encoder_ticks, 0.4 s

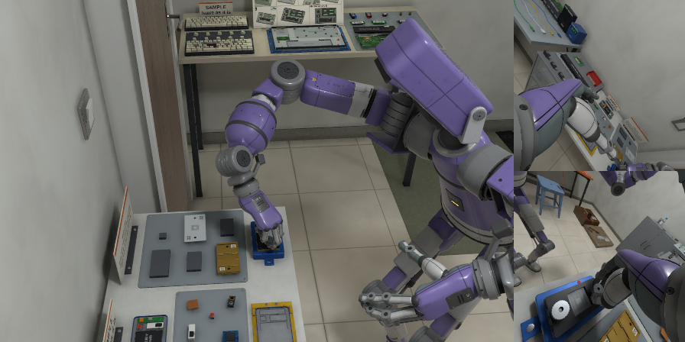R joints 144 49 -122 90 -39 62 102, 509 -174 48, -1 -1 -100, -15 99 -1, 15, tips 15 31 124, 24 61 125, 7 62 125, -10 43 56. L joints 91 50 -2 104 84 -88 88, 546 233 342, 18 -93 -31, -91 -28 31, 96, tips 15 12 123, 21 -106 124, 4 -106 125, -13 -107 122. Torso joints 314. Base. Camera 1032 613 1029, -41 -66 -63, -84 53 -1
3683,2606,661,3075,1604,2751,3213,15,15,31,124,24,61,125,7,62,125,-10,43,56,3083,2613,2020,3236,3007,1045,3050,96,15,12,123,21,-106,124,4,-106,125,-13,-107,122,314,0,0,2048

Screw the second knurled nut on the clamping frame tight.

3782,2685,574,3248,1439,2509,3621,0,17,50,118,22,49,121,6,51,120,-10,42,57,3090,2613,2017,3234,3006,1042,3052,96,15,12,123,21,-106,124,4,-106,125,-13,-107,122,312,0,0,2048
